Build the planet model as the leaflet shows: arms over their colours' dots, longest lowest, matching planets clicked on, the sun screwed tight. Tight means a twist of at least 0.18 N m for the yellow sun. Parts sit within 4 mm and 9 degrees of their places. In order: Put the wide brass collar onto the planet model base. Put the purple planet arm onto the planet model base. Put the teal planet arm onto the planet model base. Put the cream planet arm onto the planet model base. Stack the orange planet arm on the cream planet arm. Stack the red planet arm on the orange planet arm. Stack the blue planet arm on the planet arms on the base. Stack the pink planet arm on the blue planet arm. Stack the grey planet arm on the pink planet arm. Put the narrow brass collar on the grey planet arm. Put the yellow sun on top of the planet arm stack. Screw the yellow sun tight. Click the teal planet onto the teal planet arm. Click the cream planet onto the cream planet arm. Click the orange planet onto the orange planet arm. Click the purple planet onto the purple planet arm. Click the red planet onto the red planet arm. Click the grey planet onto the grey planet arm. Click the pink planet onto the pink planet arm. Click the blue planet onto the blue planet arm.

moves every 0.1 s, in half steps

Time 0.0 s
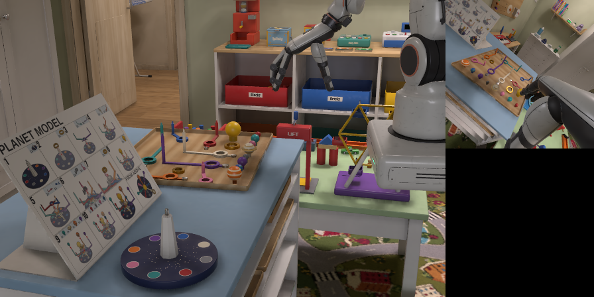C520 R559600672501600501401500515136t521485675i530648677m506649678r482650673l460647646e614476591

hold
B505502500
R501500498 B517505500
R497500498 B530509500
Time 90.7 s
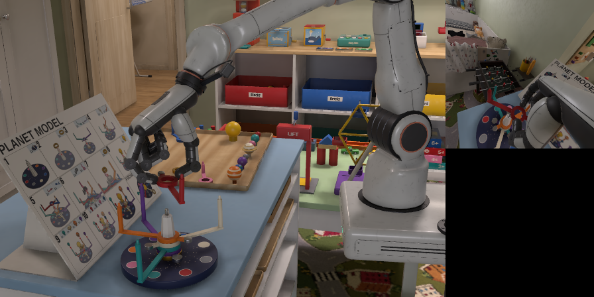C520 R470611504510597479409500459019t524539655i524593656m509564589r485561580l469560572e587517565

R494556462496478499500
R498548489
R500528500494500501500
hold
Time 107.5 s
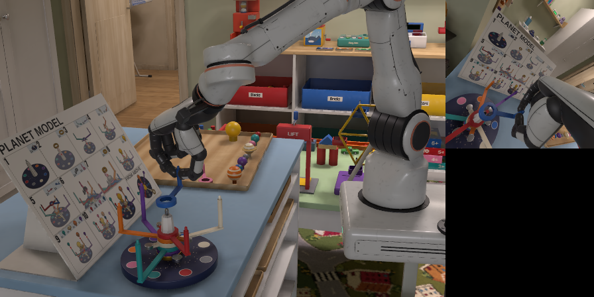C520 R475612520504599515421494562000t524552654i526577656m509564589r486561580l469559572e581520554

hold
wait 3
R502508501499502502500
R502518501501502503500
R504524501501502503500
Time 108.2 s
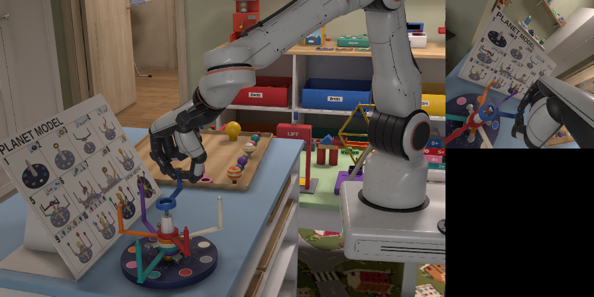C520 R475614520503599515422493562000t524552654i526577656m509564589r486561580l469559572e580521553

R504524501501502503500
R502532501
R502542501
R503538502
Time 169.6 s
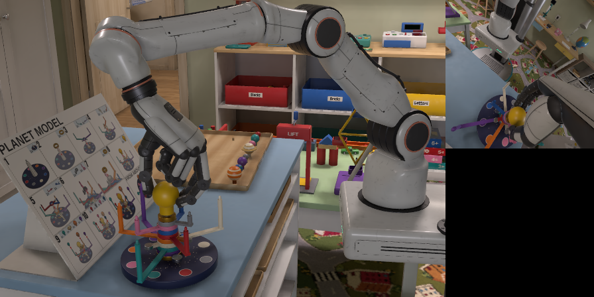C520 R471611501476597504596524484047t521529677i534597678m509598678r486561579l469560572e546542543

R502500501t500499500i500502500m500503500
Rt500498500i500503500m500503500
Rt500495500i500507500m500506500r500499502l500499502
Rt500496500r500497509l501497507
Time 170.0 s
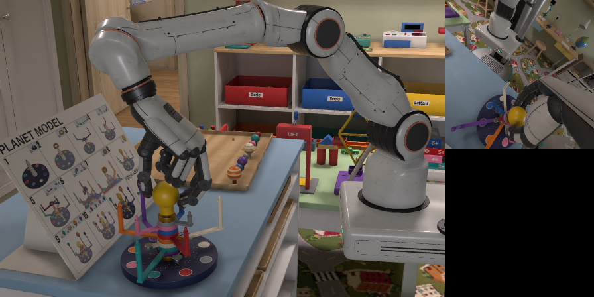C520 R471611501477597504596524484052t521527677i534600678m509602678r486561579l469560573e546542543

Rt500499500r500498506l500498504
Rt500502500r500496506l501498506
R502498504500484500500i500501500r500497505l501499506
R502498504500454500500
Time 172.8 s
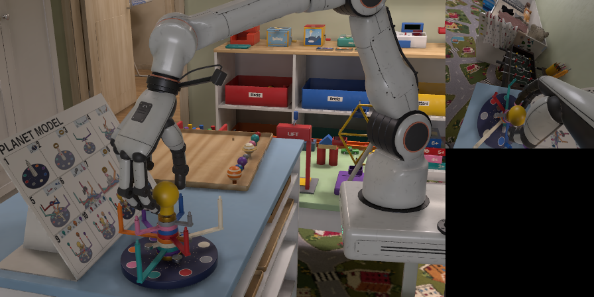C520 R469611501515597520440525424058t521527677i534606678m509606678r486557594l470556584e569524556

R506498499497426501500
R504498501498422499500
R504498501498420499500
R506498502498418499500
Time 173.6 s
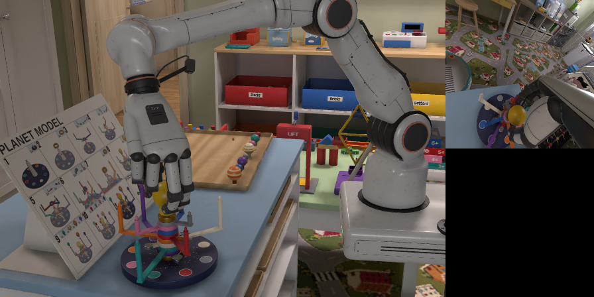C520 R470611500487597521545524414058t521527677i534606678m509606678r486557594l470556584e553534550

R505500503502422497500
R505498503502436497500
R503500502502460497500
hold
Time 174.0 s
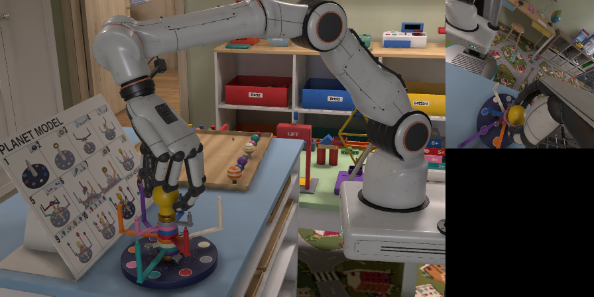C520 R470611501479597511584524452058t521527677i534606678m509606678r486557594l470556584e547539546

hold
hold
Rt500506500i500496500m500495500
Ri500495500
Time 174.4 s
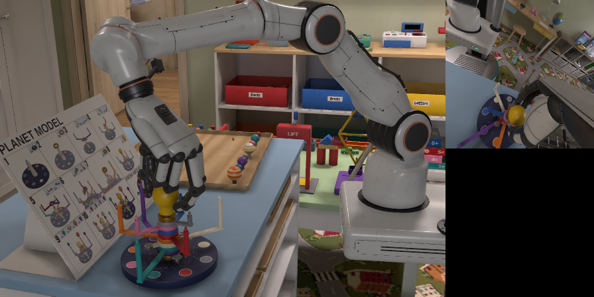C520 R470611500479597512585524452058t521527677i534606678m509606678r486557594l470556584e547540545

Rt500506500i500495500m500495500
Rt500500499i500495500m500495500
Ri500495500m500495500
Rt500501500i500499500m501500500
Rt501507499m500499499r500500499
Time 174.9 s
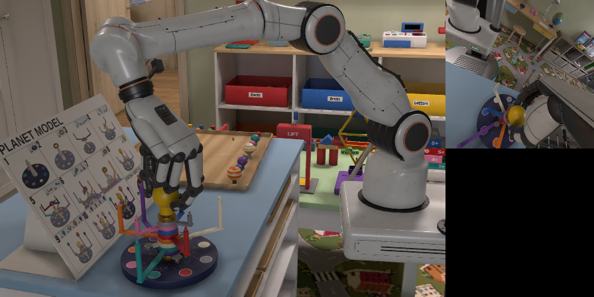C520 R470611500480597512585524452047t521530677i534599678m509599678r486557594l470556584e547540545

Rt501512498i499498499m500498498r500500496l500500497
Rt501513498i499495499m500495498
Rr500500496l501501496
R502496501500512500500r500500496l501501496
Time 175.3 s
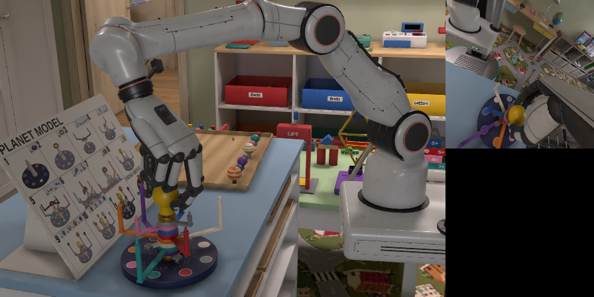C520 R470611501480597512585524452045t521533676i533600678m509599677r486557589l470556581e547540545

R500496500500542500500r500500496
R500498500500568500500r500501496l500501497
R499496497499582502500r500501496l500501497
R498496499499584502500
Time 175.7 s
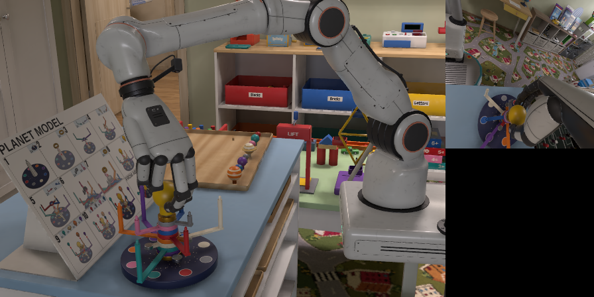C520 R470611500488597521555525420045t521533677i534600678m509599677r486557584l470558576e550536549

R497496501498586503500r499501496l500501497
R497496501498588503500
R497496501498586503500
R497496501499582504500r500502499l500501498
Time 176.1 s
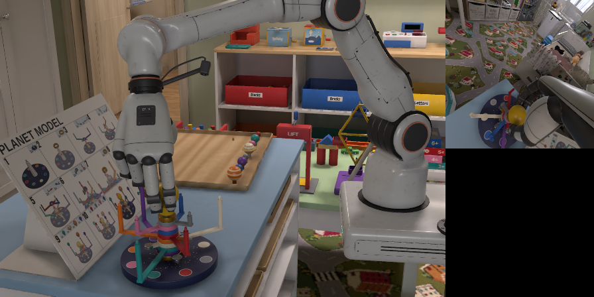C520 R469611501504597525494525403045t521533677i534599678m509599677r486558581l469559573e559529553

R497496501499576504500
R498496503499576504500
R498496503499572504500r499502499
R498496503501570503500
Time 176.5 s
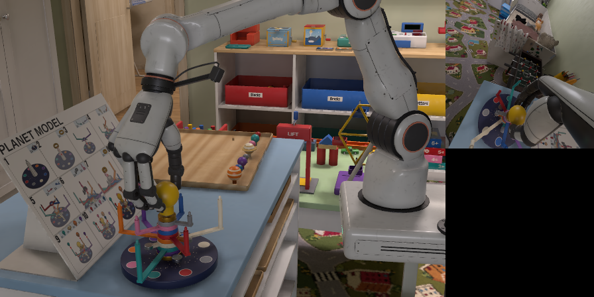C520 R469612501516597519442525423045t521532677i534599678m509598677r486560580l469560572e568524556

R498496503501568503500
R498496503502570504500
R499496504503572502500
R499496504503572502500
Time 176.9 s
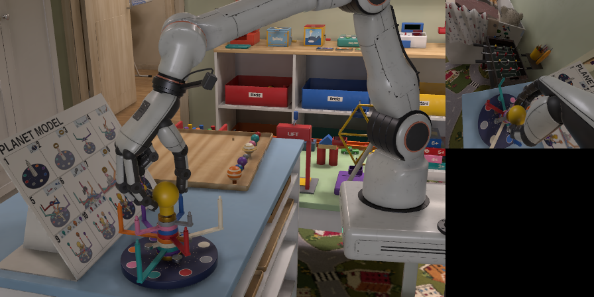C520 R469611501524597509410525463045t521532677i533599678m509598677r485561579l469560572e573522556

R499496504503572502500
R499496504502574501500
R501496506502578501500
R501496506504584501500
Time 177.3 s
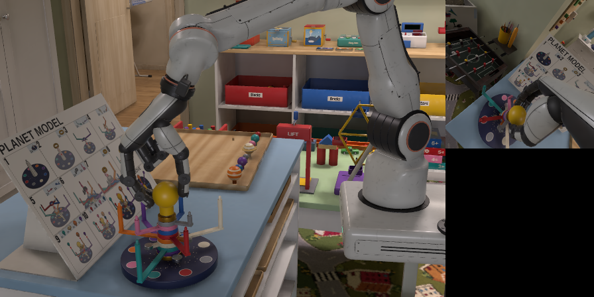C520 R469611501524597494405525517045t520532677i533599678m509598677r485561579l469560572e574522554

R501498506504594501500
R504498505503600499500
R505498506504606498500t504512498m499496499
R504498505504606498500
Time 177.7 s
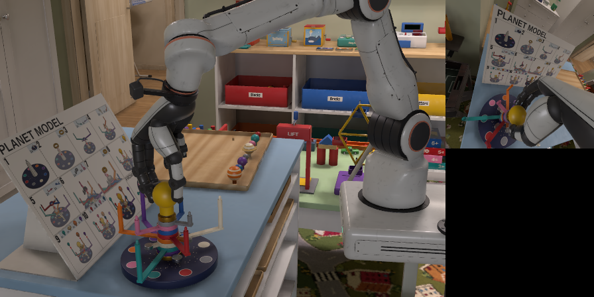C520 R470611501514597480443525578045t520532677i533599678m509599677r485561579l469560572e569526548

R505498503502608497500
R506498502502610497500
R506498502502608497500
R506498502501608498500
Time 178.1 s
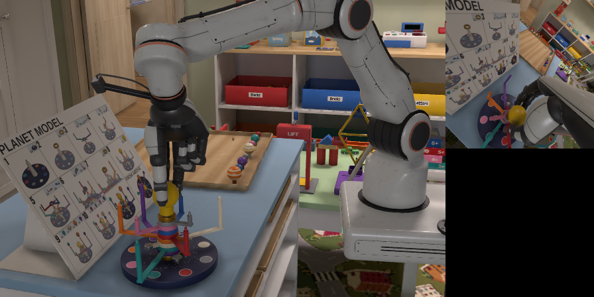C520 R470611501494597477520524595045t521533677i533599678m508599678r485561579l469560572e558534540

R506498499499608497500
R506498499499606497500
R504498498499604497500
R504498498498600499500
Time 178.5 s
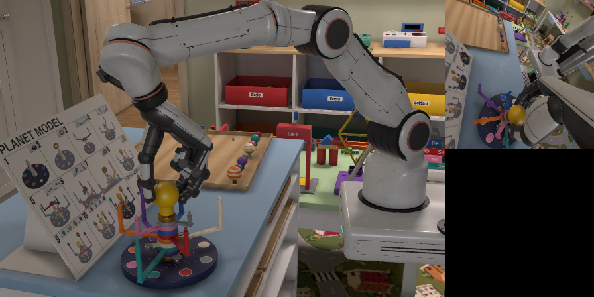C520 R470611501479597489583524550045t522533677i533600678m508599678r485561579l469560572e548542538

R503498499498592499500
R503498499498582499500
R503498499498568499500
R502496501497544501500
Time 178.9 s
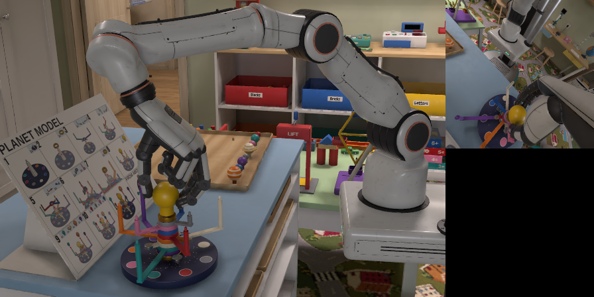C520 R470611501476597504597524492045t522533677i533600678m508599678r485561579l469560572e545544541

R503496502496516499500
Rt501511498i500494499
R503498502497500501500
hold
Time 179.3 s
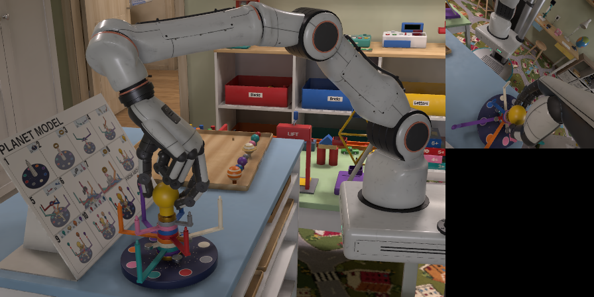C520 R470611501477597505596524484045t522533677i534600678m508599678r485561579l469560572e545543542

hold
Rt501510498i499495499m500496499
Rt500504499i500498499m500498499
Rt500499500i500501500m500501500
hold
Rt500499500i500502500m500502500
Rt500498500i500502500m500503500
Rt500496500i500504500m500504500
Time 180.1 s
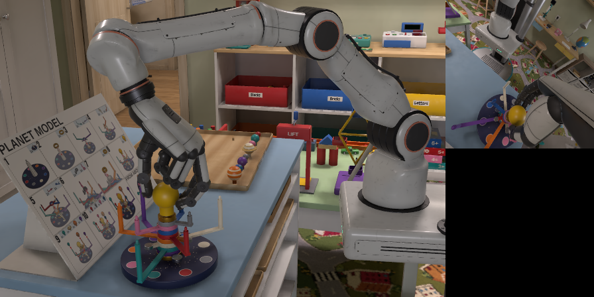C520 R470611501477597504596524484050t521530677i534602678m508601678r485561579l469560572e545543542

Rt500496500i500505500m500505500r500498506l501498505
Rr500498505l500498504
Rt500499500r501497509l500498506
Rm501500500r501500506l500499503
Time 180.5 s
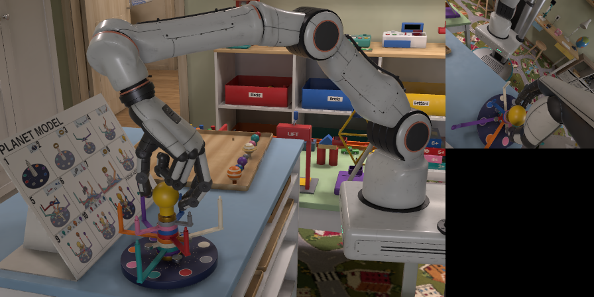C520 R470611501477597504596524484058t521527677i534606678m508606678r486558586l468558577e545543542

R502498504500476500500r500500505l502497505
R503498507499444502500r499500503l501499505
R503498507499424502500r500499504l501499504
R503496507502414501500i500499500l500500503
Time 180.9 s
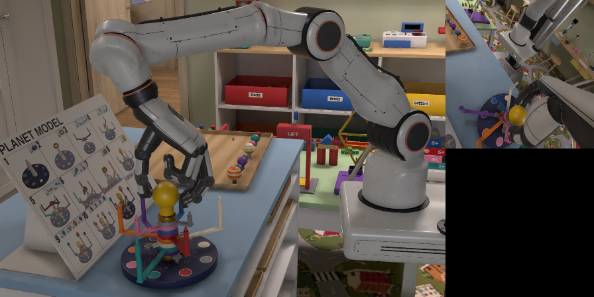C520 R470611501476597496596524511058t521526677i534607678m509606678r486558591l470556582e546543541

R501498506503408499500
R498500506503400499500
R498500506502394501500
R498498506502390501500
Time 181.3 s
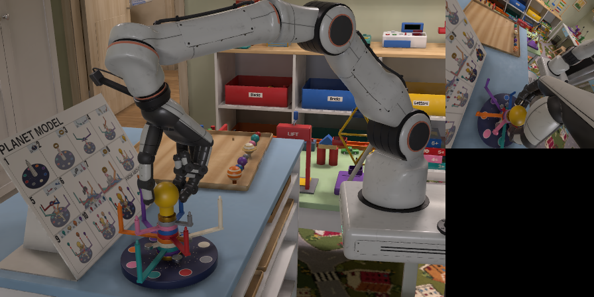C520 R469611501484597481565525572058t521526677i534606678m509606678r486557594l469555584e552539539

R497496505502390501500
R496496502502392501500
R496496502501392503500
R497496501501390503500
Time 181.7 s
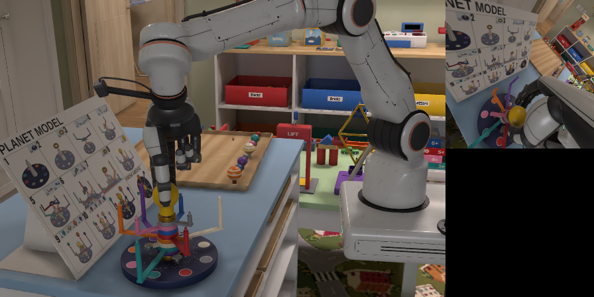C520 R469612501507597476479525595058t521526677i534606678m509606678r486557594l469555584e562530543

R497496498501392503500
R497496498499390504500
R497496498498394503500
R499494497498404503500
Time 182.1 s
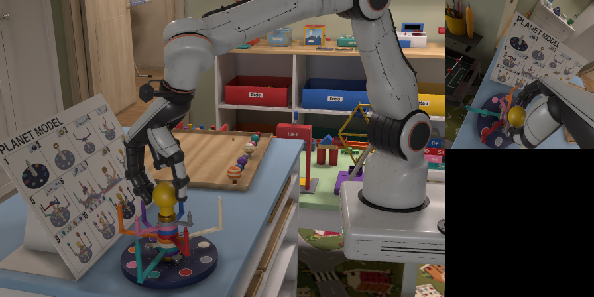C520 R469611501523597489417525549058t521526677i534606678m509606678r486557594l469555584e571524550

R501496496498408503500
R501496498495416504500
R501496498496426502500
R501496498496428502500
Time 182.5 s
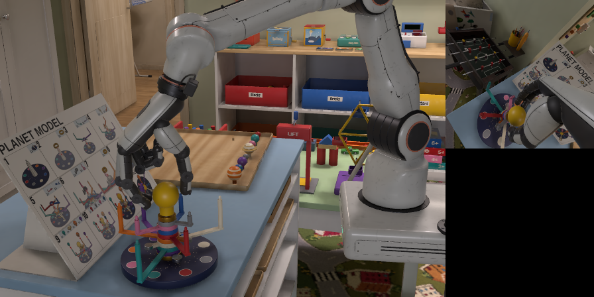C520 R469611501525597504404526489058t521526677i534606678m509606678r486557594l469555584e574522555

R502498497496428502500
R503498499496432502500
R504498501497432501500
R506498499496430499500
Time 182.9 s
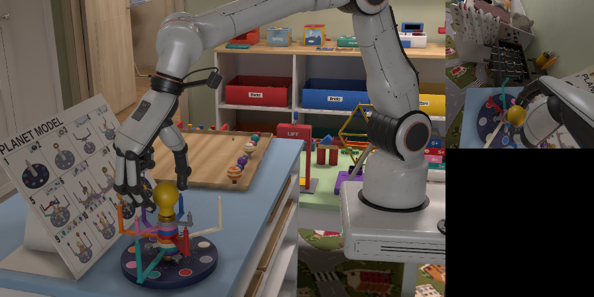C520 R469611501519597517424525440058t521526677i534606678m509606678r486557594l469555584e571523556

R504496498496430499500
R504498501498428499500
R506498499498426499500
R507500500497422498500
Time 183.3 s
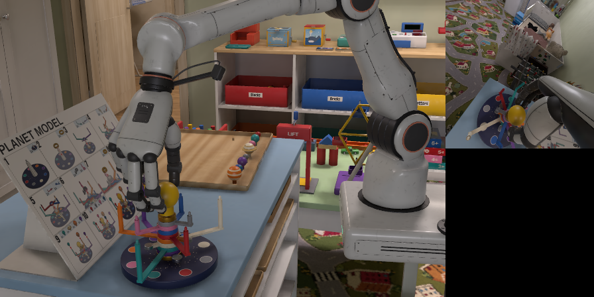C520 R469611501507597524468525409058t521526677i534606678m509606678r486557594l469555584e565526555

R506498502497422498500
R506498502498418499500
R508500503501416498500
R508500503499416497500
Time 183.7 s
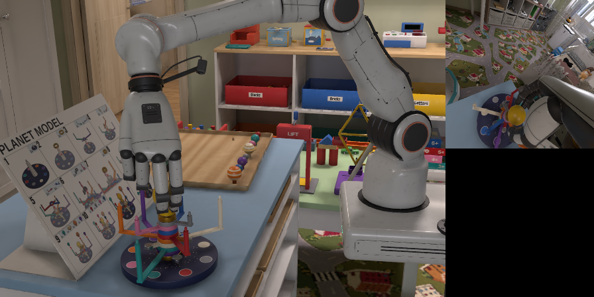C520 R469611501492597523528525407058t521526677i534606678m509606678r486557594l469555584e556531552

R507500505499416497500
R507500505502418497500
R508500503502426497500
R505500503502442497500
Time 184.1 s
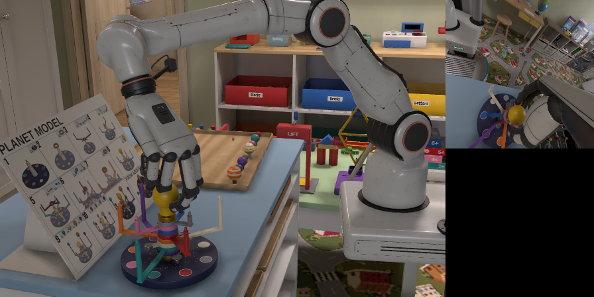C520 R470611501480597514577524441058t521526677i534606678m509606678r486557594l469555584e549538547

R503498502502468497500
hold
hold
hold
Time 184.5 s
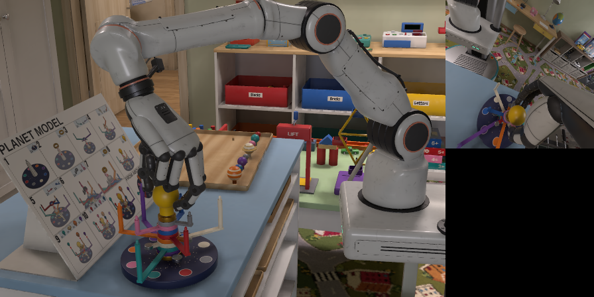C520 R470611501479597512585524452058t521526677i534606678m509606678r486557594l469555584e547540546

Rt500504500i500497500m500497500
Rt500506500i500495500m500495500
Ri500495500
Rt500505500i500495500m500495500
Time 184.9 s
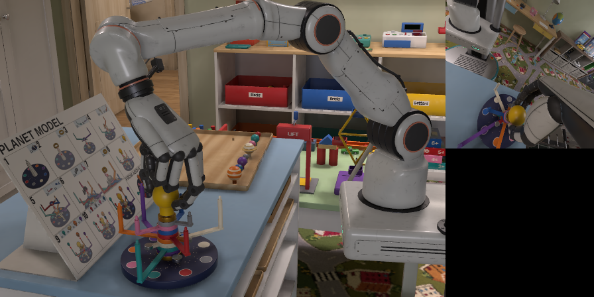C520 R470611501480597512585524452049t521531677i534601678m509602678r486557594l469555584e547540545

Rt500504500i500495500m500495500
Rt500502500i499499500m500499500
Rt501506498i499498499m500499499r500500498l501500498
Rt501511498i499496499m499497499r500500496l501501496
R501498503500506500500t501511498i499495499m499495499r500500496
